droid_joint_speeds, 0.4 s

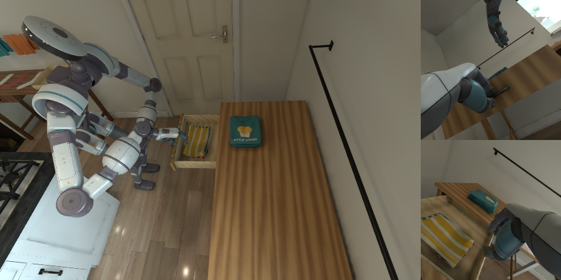R joints 78 64 -70 137 20 -68 70, 607 -169 896, 23 5 -97, 96 16 24, 41, tips 21 27 153, 30 89 155, 6 89 155. L joints 53 32 -99 113 -71 -95 101, 482 -14 701, 83 0 -56, -56 -1 -83, 0, tips 22 -48 153, 31 -66 155, 6 -67 154. Torso joints 433. Base. Camera 972 -859 1886, -14 57 -81, 99 8 -12

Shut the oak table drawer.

[0.00, 0.00, 0.00, 0.00, 0.00, 0.00, 0.00, 0.66, 0.000, 0.000, 0.000, 0.000, 0.000, 0.000, 0.000, 0.000, 0.000, 0.01, 0.00, 0.02, -0.02, 0.02, 0.03, 0.01, 1.00, 0.000, 0.000, 0.000, 0.000, 0.000, 0.000, 0.000, 0.000, 0.000, 0.000, 0.000, 0.000, 0.000]
